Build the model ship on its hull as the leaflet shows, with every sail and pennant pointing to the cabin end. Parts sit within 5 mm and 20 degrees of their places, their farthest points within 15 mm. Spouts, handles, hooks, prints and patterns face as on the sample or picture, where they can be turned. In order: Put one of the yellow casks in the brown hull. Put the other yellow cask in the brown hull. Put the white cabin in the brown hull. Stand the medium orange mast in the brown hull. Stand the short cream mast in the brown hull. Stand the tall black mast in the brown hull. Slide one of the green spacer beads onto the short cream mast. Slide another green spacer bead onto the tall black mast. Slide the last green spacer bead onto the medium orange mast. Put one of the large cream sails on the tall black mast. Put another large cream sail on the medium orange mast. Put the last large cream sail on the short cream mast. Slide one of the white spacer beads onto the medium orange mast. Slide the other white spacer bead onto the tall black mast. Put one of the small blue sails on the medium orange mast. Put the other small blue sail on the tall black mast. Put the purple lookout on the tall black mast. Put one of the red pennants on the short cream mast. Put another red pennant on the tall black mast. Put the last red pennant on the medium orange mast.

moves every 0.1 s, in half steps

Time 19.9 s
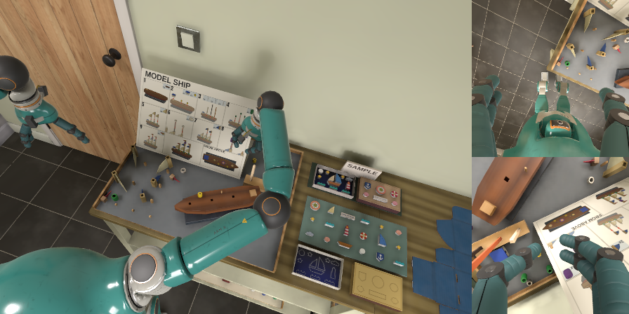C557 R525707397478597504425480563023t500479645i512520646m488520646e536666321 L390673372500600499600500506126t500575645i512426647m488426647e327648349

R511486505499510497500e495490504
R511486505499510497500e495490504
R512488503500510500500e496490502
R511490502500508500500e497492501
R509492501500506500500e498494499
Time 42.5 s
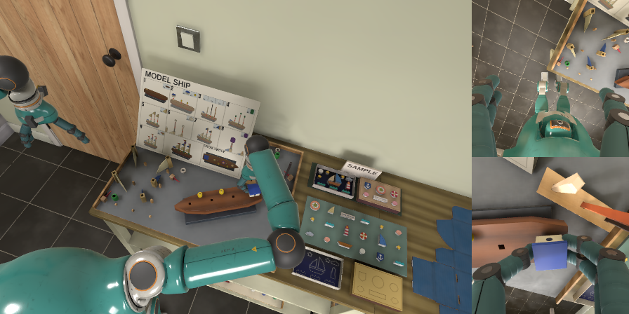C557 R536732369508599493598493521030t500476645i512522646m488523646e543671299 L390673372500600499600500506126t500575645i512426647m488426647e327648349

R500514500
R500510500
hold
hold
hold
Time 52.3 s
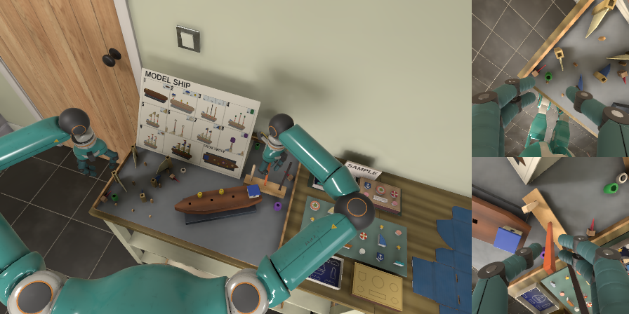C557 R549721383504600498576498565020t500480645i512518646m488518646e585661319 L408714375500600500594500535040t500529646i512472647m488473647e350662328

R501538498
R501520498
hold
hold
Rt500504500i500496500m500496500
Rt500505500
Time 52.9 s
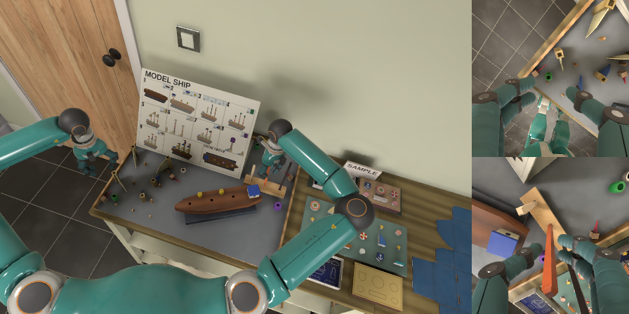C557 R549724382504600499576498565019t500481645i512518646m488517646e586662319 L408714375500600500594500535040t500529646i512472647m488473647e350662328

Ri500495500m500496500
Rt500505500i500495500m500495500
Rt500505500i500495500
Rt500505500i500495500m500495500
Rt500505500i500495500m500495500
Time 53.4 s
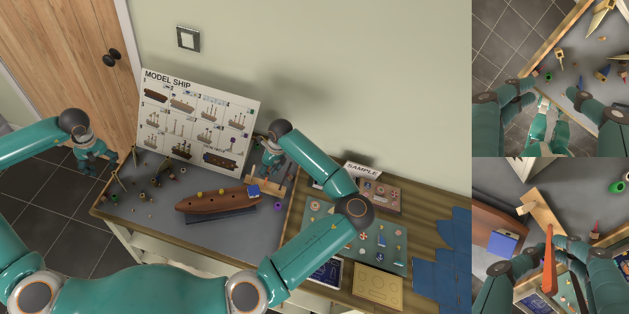C557 R549724382504600499576498565003t500489645i512510647m488510646e586662319 L408714375500600500594500535040t500529646i512472647m488473647e350662328

Rt500505500i500495500m500495500
Rt500499500i500500499m500495500
Rt500502499i500497499m500499500
Rt500506497i500494497m500497498
Rt500511495i500491497m500495497
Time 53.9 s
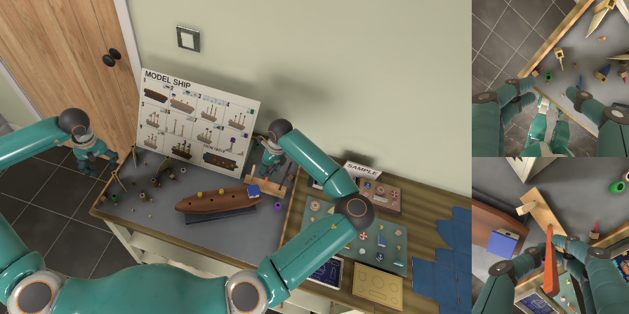C557 R549724382504600499576498565000t500492645i512509647m488505646e586662319 L408714375500600500594500535040t500529646i512472647m488473647e350662328

R500498500t500511495i500491496m500495497
R499490502i500490496m500496498
R499478502i500489496e496488500
R497464501e494484498
R497452501t500508496e494484498
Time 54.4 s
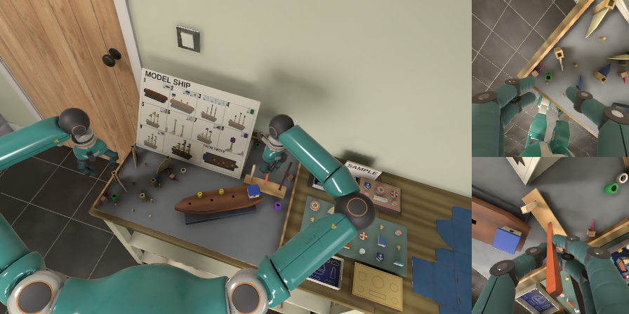C557 R549720383504600499576498565000t500493645i512509647m488503644e585660319 L408714375500600500594500535040t500529646i512472647m488473647e350662328

R498450499
R497456501
R497472501
R500484500
R500494500
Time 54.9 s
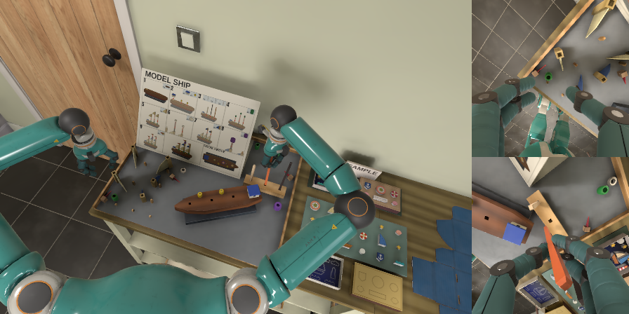C557 R549710383504600499576498565000t500493644i512510647m488503644e584658319 L408714375500600500594500535040t500529646i512472647m488473647e350662328

hold
hold
R500484500
R498464499
R491442496502492501500t500507497i500488495
R480428490503484502500
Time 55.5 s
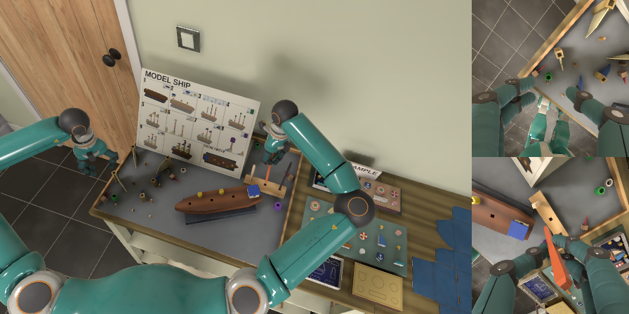C557 R548705383504600499575498566000t500493644i512509647m488503644e583656319 L408714375500600500594500535040t500529646i512472647m488473647e350662328

R455432478506482502500
R429448466508482503500e488474497
R411472457508482503500e487476499
R406490451505482503500e486480503
R405504448505480503500
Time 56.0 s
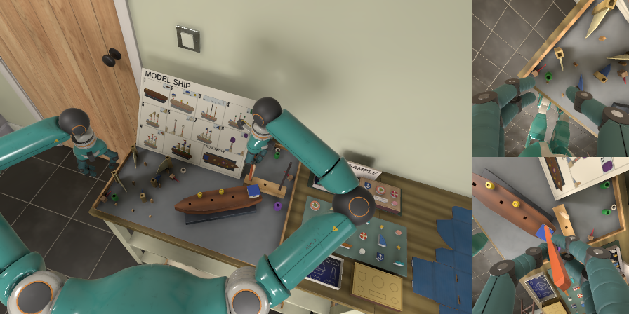C557 R529692374501600506562495578000t500493645i512509647m488502644e580650319 L408714375500600500594500535040t500529646i512472647m488473647e350662328

R405508448505480503500
R405512448506482502500
R404514450508482503500
R405514452508482503500e463476521
R406516458506482502500e452472526
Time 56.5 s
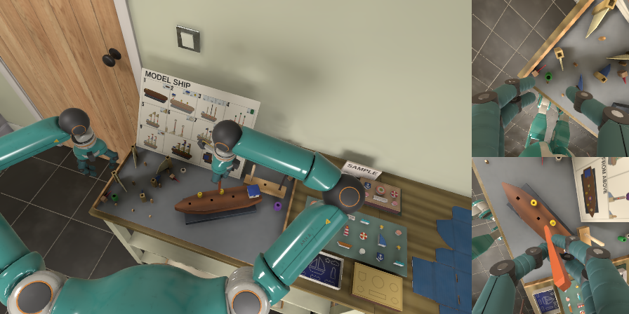C557 R503695361498599513548490587000t500493645i512509647m488502644e572645324 L408714375500600500594500535040t500529646i512472647m488473647e350662328

R413520469e446478532
R424528484e447488535
R453534496499500502500e466498526
R480534501
R497522501
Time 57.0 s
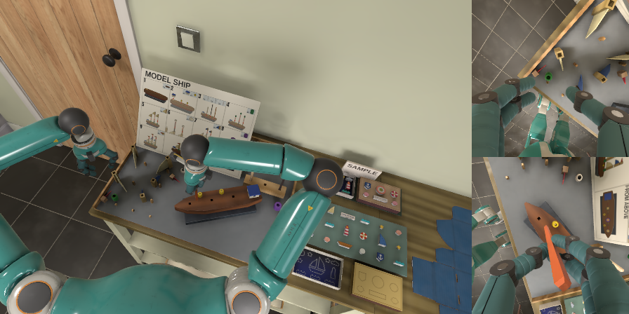C557 R487701357497599514544489589000t500493645i512509647m488502644e561643332 L408714375500600500594500535040t500529646i512472647m488473647e350662328

hold
Ri500487494
hold
R497500501
R487500499
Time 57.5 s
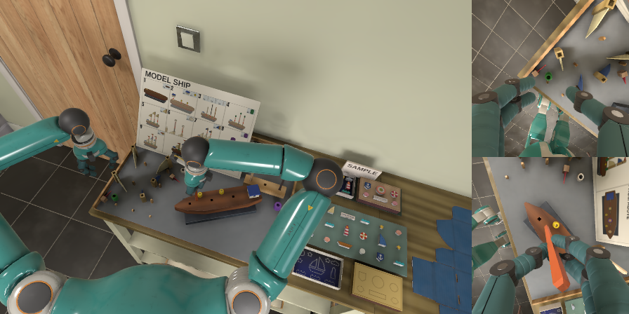C557 R487703357497599514544489589000t500493645i512509647m488502644e562643332 L408714375500600500594500535040t500529646i512472647m488473647e350662328

R477502495500502500500
R473504494
R474504495497502501500
R485504497
R496506500
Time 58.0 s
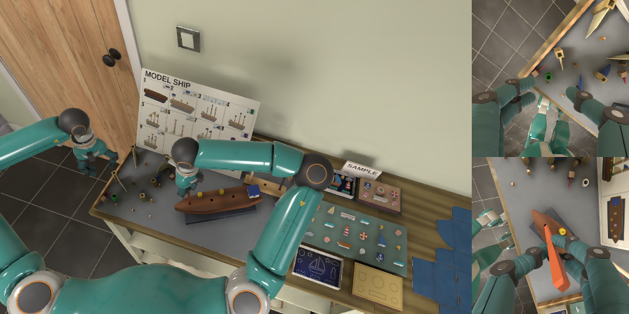C557 R481704356497599513545490589000t500493645i512509647m488502644e556642335 L408714375500600500594500535040t500529646i512472647m488473647e350662328

R500508500
R500508500
R500508500
R500508500
R500512500
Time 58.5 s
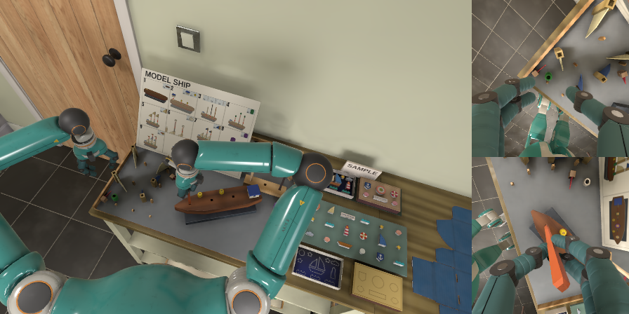C557 R481706356497599513545490589000t500493645i512509647m488502644e556643335 L408714375500600500594500535040t500529646i512472647m488473647e350662328

R500514500
R500510500
R501506498
hold
hold
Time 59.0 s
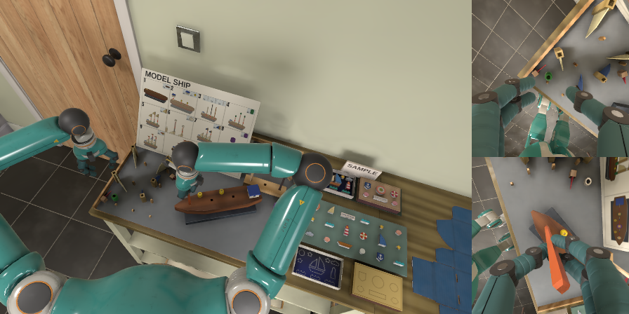C557 R481707355496599513545490589000t500493645i512509647m488502644e556644336 L408714375500600500594500535040t500529646i512472647m488473647e350662328

R502514501493500500500t500506498i500488495
R502524501486500500500t500505498i500489495m500499499
R501528503481500500500t500504499m500499500
R499526502481500500500i500490495
R500526500487500499500i500491496m500500501
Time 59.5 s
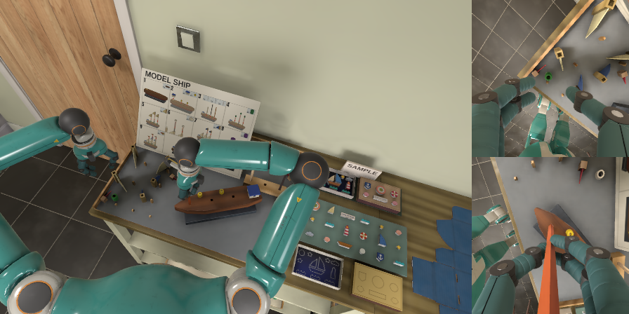C557 R481712355496600501545501589000t500491646i512508646m488502644e556647339 L408714375500600500594500535040t500529646i512472647m488473647e350662328

R500524500i500492497
R500516500
hold
hold
Rt500504498i500495498
Rt500501500i500498500
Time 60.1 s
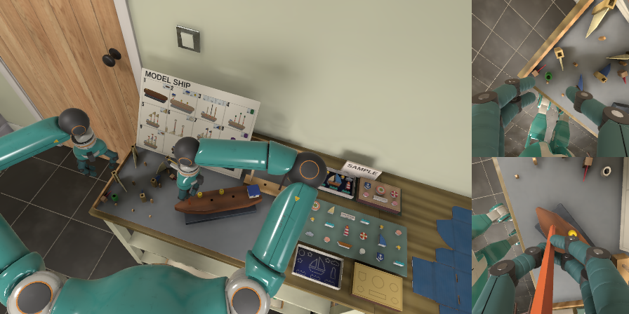C557 R481714355496600499545502589000t500491646i512508646m488503645e555648339 L408714375500600500594500535040t500529646i512472647m488473647e350662328

Rt500499500i500501500m500501500
Rt500498500i500502500m500503500
R503512499t500497499i500503499m500504500
Rt500496499i500504499m500505500
Rt500491500i500510500m500512501
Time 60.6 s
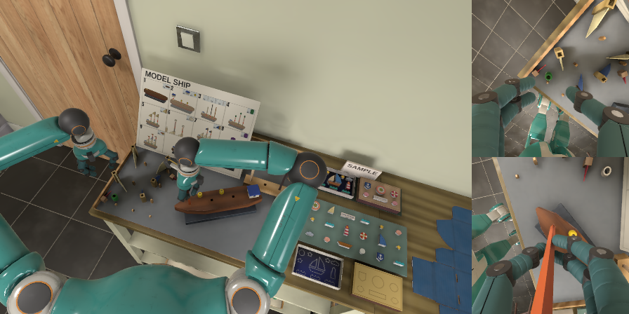C557 R481714355496600499545503589004t500488645i512511646m488506645e555648339 L408714375500600500594500535040t500529646i512472647m488473647e350662328

Ri500508501m500511501
Rt500495500i500505501m500509501
hold
hold
hold
hold
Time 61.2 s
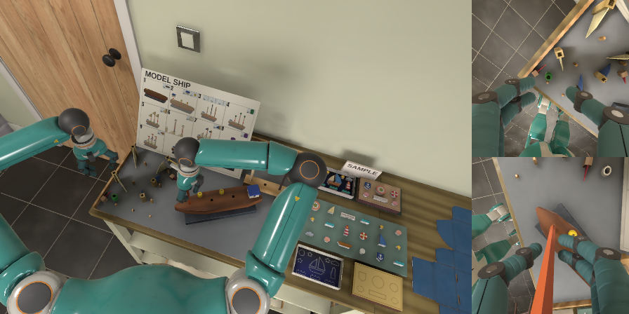C557 R481714355496600499545503589020t500480645i512518647m488518646e555649339 L408714375500600500594500535040t500529646i512472647m488473647e350662328

R502504501e498492496
R502498501e498492496
R499496497
R497500493
R497508493
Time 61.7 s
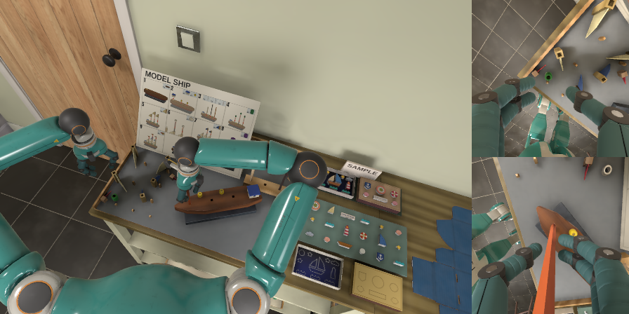C557 R481714355497600499545503589020t500480645i512518647m488518646e555647339 L408714375500600500594500535040t500529646i512472647m488473647e350662328

R498516499
R502522504
R505530508
R506538506
R507542504
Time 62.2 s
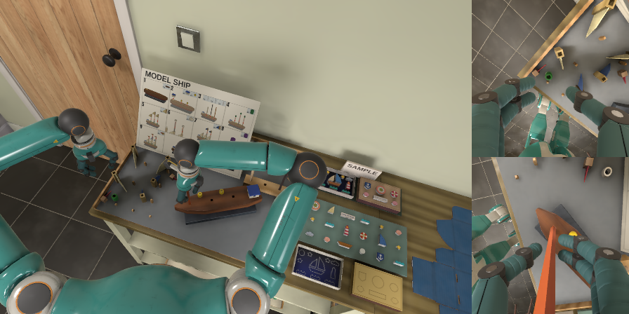C557 R480716355496600500545502589020t500480645i512518647m488518646e555648339 L408714375500600500594500535040t500529646i512472647m488473647e350662328

R506544502
R506542502
R507540500
R507536500
R506532499
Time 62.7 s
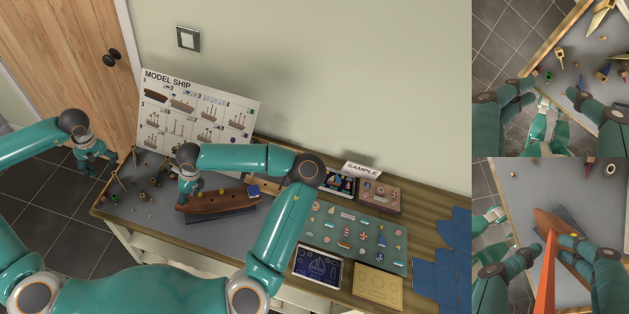C557 R481720356495600500545502589020t500480645i512518647m488518646e556650340 L408714375500600500594500535040t500529646i512472647m488473647e350662328

hold
hold
R505530503
R504530505
R504528505
hold
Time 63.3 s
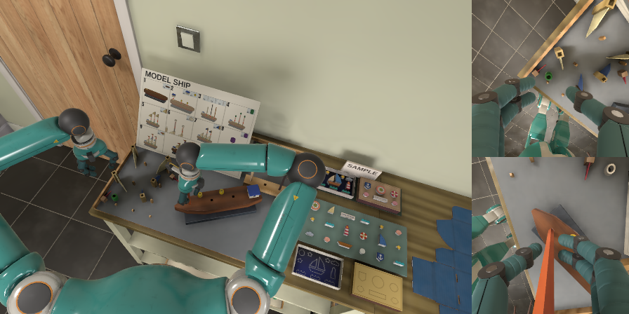C557 R481720356496600500545502589020t500480645i512518647m488518646e556651341 L408714375500600500594500535040t500529646i512472647m488473647e350662328

hold
hold
R502512501
R499502502
R499496502
R500490500
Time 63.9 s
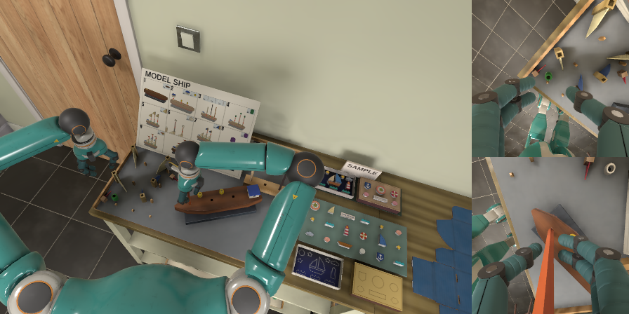C557 R481720357497600499545503589020t500480645i512518647m488518646e555651341 L408714375500600500594500535040t500529646i512472647m488473647e350662328

R510482499
R523478501
R548484507e541496474
R568490516500502500500e555502467
R581494529500508500500e561512465
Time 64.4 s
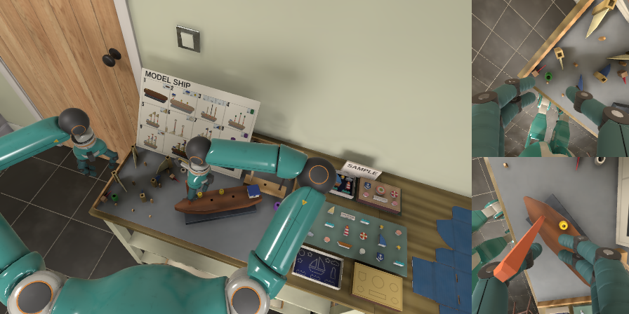C557 R488716357497600499545503589020t500480645i512518647m488518646e563650336 L408714375500600500594500535040t500529646i512472647m488473647e350662328

R588496540499514497500e558516466
R591496552499518497500e550516468
R587494557499518497500
R582492561501518498500
R581492562501518498500
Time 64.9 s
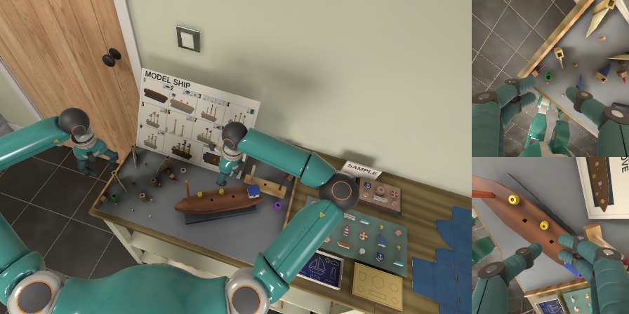C557 R511714369498600499557503582020t500480645i512518647m488518646e575654328 L408714375500600500594500535040t500529646i512472647m488473647e350662328

R583492563499518497500
R580494561499518497500
R574498555501518498500e508506495
R565502542501518498500e508506495
R543514526501518498500e507506497
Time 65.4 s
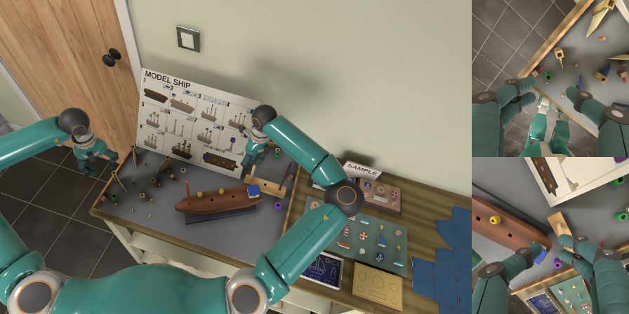C557 R533713385498600499570502571020t500480645i512518647m488518646e579657326 L408714375500600500594500535040t500529646i512472647m488473647e350662328

R520526510501516498500e504504498
R505520503501510498500e503504499
Re502506501
hold
hold
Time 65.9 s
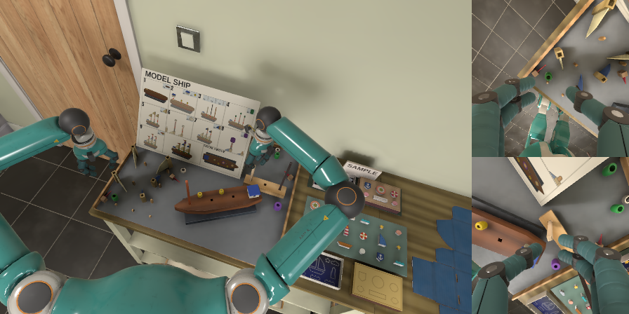C557 R537716387500600499577501564020t500480645i512518647m488518646e580658326 L408714375500600500594500535040t500529646i512472647m488473647e350663328

R498500499500506500500
R498504499500516500500
R498504499500524500500
R498504499500528500500
R498504499500526500500
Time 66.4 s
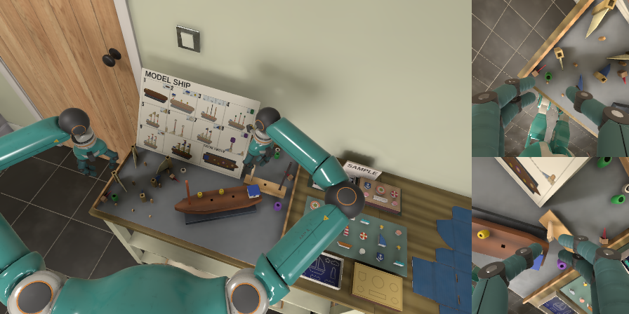C557 R537717387500600499586501552020t500480645i512518647m488518646e580658326 L408714375500600500594500535040t500529646i512472647m488473647e350662328

R498504499500520500500
R500506500
R500506500
R500510500
R500518500e500500500
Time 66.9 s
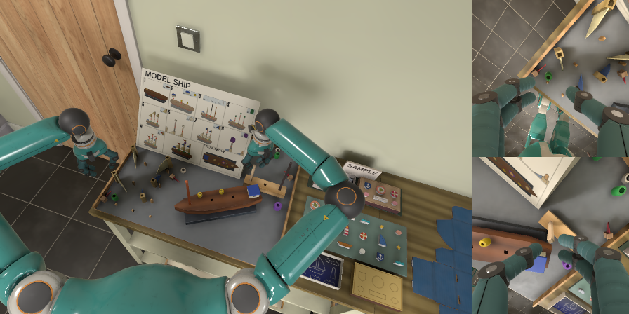C557 R536719386500600499590501544020t500480645i512518647m488518646e580659326 L408714375500600500594500535040t500529646i512472647m488473647e350662328

R500540500e501506503
R500558500e502512504
R500566500
R500564500
R500552500
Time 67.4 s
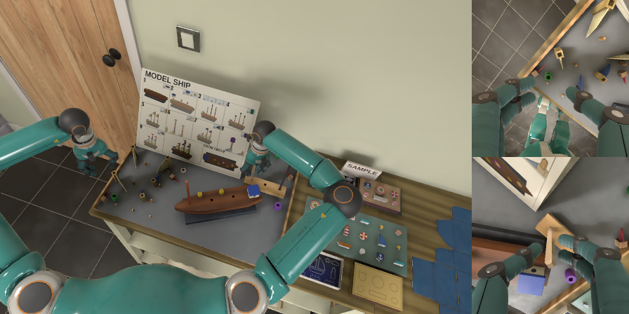C557 R536733386500600499590501544020t500480645i512518647m488518646e580662327 L408714375500600500594500535040t500529646i512472647m488473647e350663328

R500538500
R500518500
R500506500
hold
Rt500504500i500496500m500497500
Rt500505500i500495500m500496500
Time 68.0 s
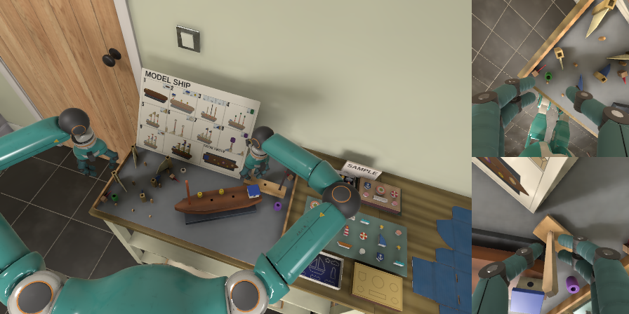C557 R536738386500600499590501544017t500482645i512517647m488517646e580664328 L408714375500600500594500535040t500529646i512472647m488473647e350663328

Rt500505500i500495500m500496500
Rt500505500i500495500m500496500
Rt500505500i500495500m500496500
Rt500505500i500495500m500496500
Rt500505500i500495500m500496500
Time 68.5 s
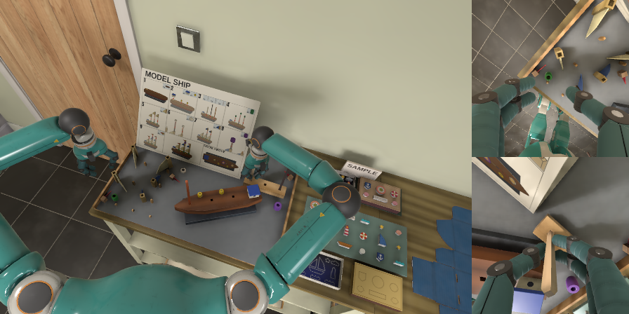C557 R536738386500600499590501544004t500490646i512510647m488511646e580664328 L408714375500600500594500535040t500529646i512472647m488473647e350663328

Rt500505500i500495500m500496500
Rt500499500i500500499m500496500
Ri500500499m500495500
Rt500504499i500496499m500499500
Rt500509497i500493498m500498498
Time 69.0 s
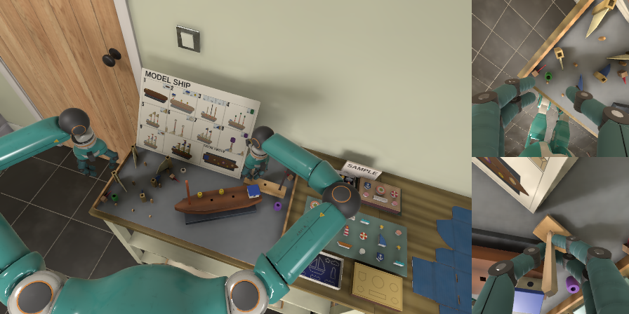C557 R537738386500600499590501544000t500491646i512510647m488506646e580664328 L408714375500600500594500535040t500529646i512472647m488473647e350663328

Rt500512495i500490496m500496497
Rt500511495i500488495m500495497
hold
R500490500
R500478500
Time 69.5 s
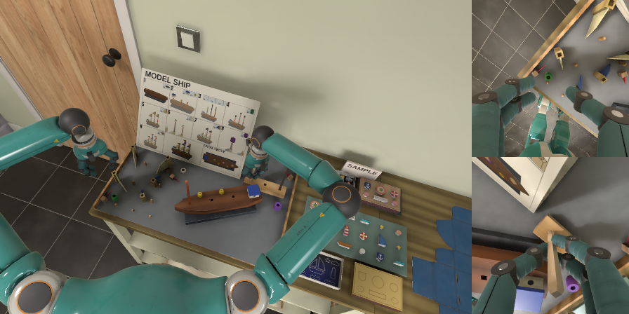C557 R537737386500600499590500544000t500493645i512509647m488503644e580664328 L408714375500600500594500535040t500529646i512472647m488473647e350663328

R500462500t500509496
R500452500
R500450500
R500458500
R500472500
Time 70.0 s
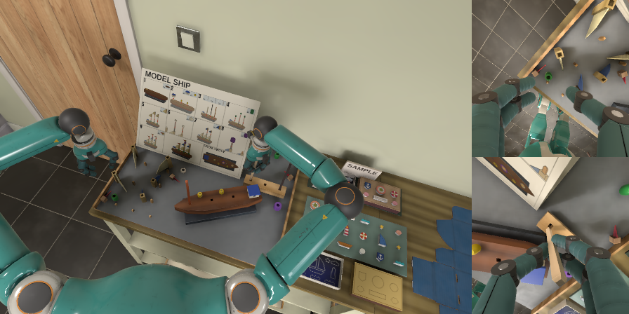C557 R537726386500600499590501544000t500494645i512510647m488503644e580661326 L408714375500600500594500535040t500529646i512472647m488473647e350663328

R500484500
hold
hold
hold
R500492500503486499500
R499484497504472500500t500508496i500487494e503490492
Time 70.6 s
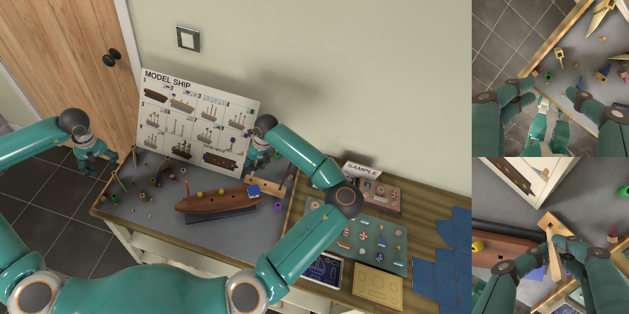C557 R537723386500600500588500547000t500494645i512510647m488503644e580660326 L408714375500600500594500535040t500529646i512472647m488473647e350663328

R497474491504466500500
R492468483503466499500
R482466472503466499500
R473468464503466499500
R458476458504466500500
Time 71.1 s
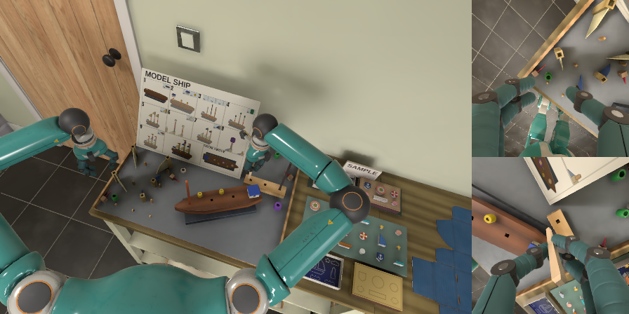C557 R533715381499600503569498572000t500494645i512509647m488503644e582658322 L408714375500600500594500535040t500529646i512472647m488473647e350662328

R451488458504466500500
R457496453504466498500
R471502450504468498500
R486506452503468499500
R497508460503466499500
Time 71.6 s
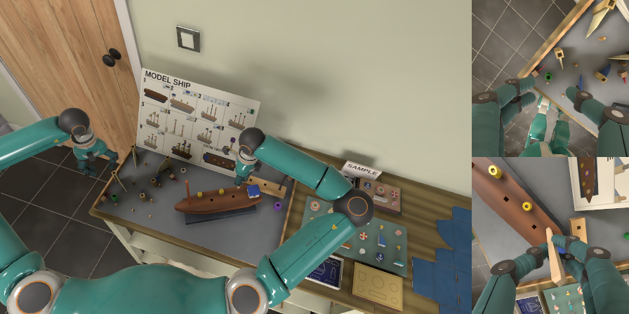C557 R523714369499600507544494590000t500493645i512509647m488503644e584657319 L408714375500600500594500535040t500529646i512472647m488473647e350662328

R502510471503466499500
R503510481503468499500e511502483
R502506489501480498500e505496489
hold
hold
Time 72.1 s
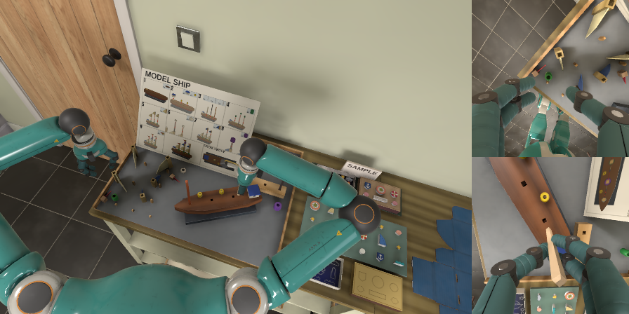C557 R524716364498600509523492597000t500493645i512509647m488503644e586657316 L408714375500600500594500535040t500529646i512472647m488473647e350663328

hold
R491502499500510500500
R482502498500520500500
R476502496498524499500
R479504496498524499500
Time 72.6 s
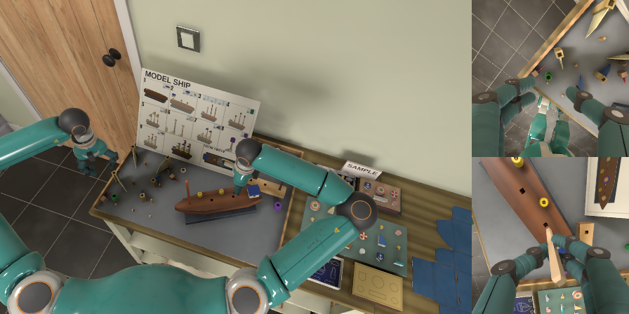C557 R521716364499600509532492594000t500494645i512509647m488503644e584656318 L408714375500600500594500535040t500529646i512472647m488473647e350662328

R488506497
R496506500500506500500t500507497i500486494
R500508500
R500508500
R500512500
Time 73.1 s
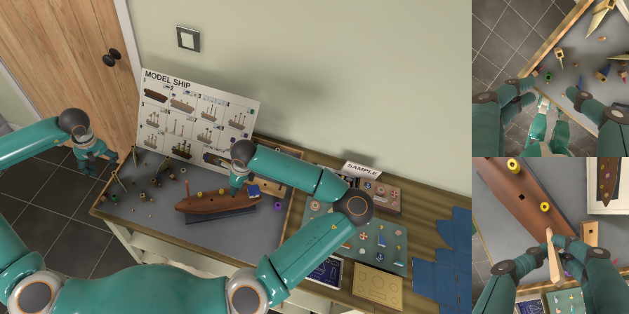C557 R519718363500600508540493591000t500493645i512509647m488503644e583656320 L408714375500600500594500535040t500529646i512472647m488473647e350662328

R500516500
hold
hold
hold
R500514500496500500500t500506498i500488495m500499500
R502522501493500500500i500489495
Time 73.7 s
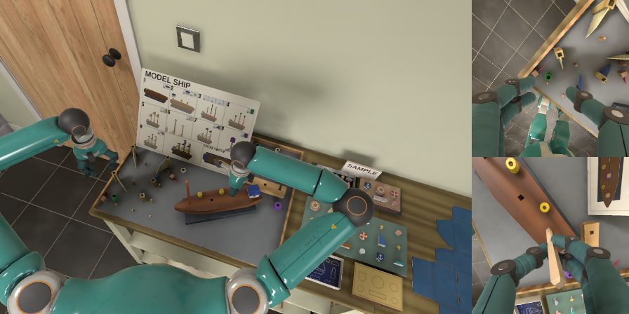C557 R519720363500600508540493591000t500493645i512509647m488503644e583657320 L408714375500600500594500535040t500529646i512472647m488473647e350662328

R502528501490500501500t500505498
R502526501489500502500m500500499
R500526500489500502500i500490496m500501500
R500526500490500501500
R501526498i500491497
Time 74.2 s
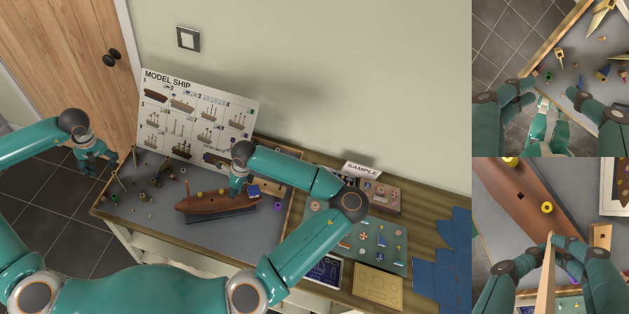C557 R519726363498600499540502591000t500492646i512508646m488504644e582659323 L408714375500600500594500535040t500529646i512472647m488473647e350662328

R501524498
R501516498t500505498
hold
hold
Rt500504498i500493497
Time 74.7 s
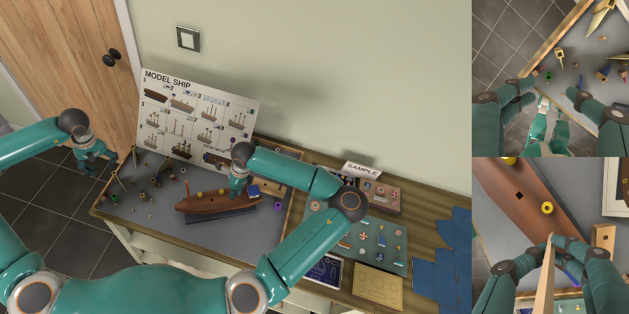C557 R519728363498600499540502591000t500492646i512508647m488504644e582660324 L408714375500600500594500535040t500529646i512472647m488473647e350663328

Rt500501499i500498499
Rt500499500i500501500m500501500
Rt500498500i500502500m500503500
Rt500497500i500503500m500504500
Rt500496500i500504500m500505500
Rt500490500i500509500m500510502
Rt500492500i500507500m500510502
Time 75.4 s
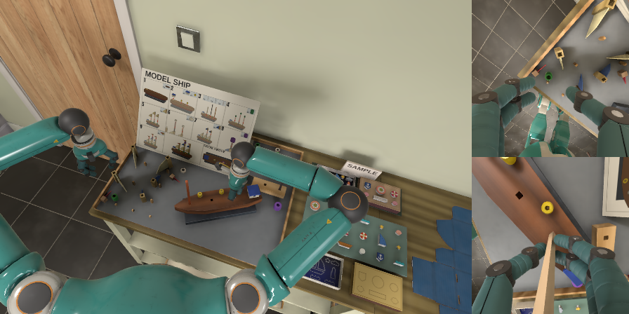C557 R519728363498600499540502591009t500486646i512514647m488510645e582660324 L408714375500600500594500535040t500529646i512472647m488473647e350663328

Ri500504500
hold
Rm500502501
hold
Rm500501500
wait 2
R503520502
R504528505
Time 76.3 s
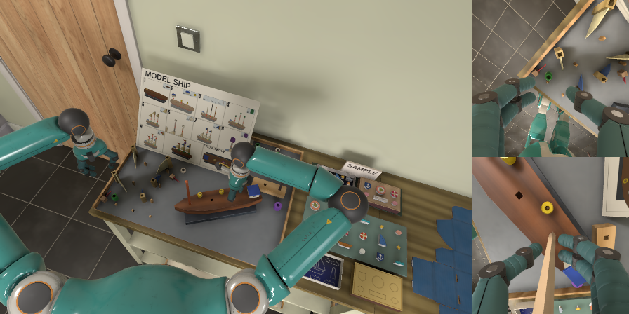C557 R519728363498600499540502591020t500481646i512518647m488518646e582660324 L408714375500600500594500535040t500529646i512472647m488473647e350662328

R505536503
R505544503
R504546500
R506542499
R507540497e497502505
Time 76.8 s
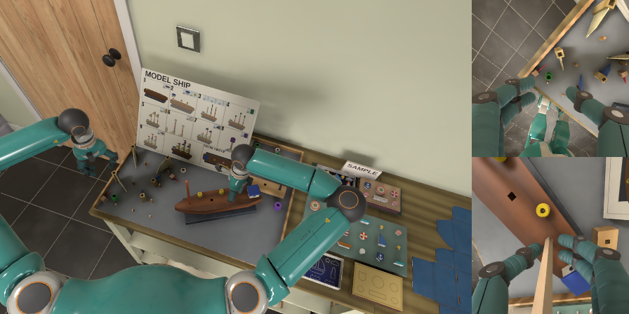C557 R519733364498600499540502591020t500481646i512518647m488518646e582662325 L408714375500600500594500535040t500529646i512472647m488473647e350663328

R507538497e497502505
Re498508506
hold
R504524498497500498500
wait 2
R501514498
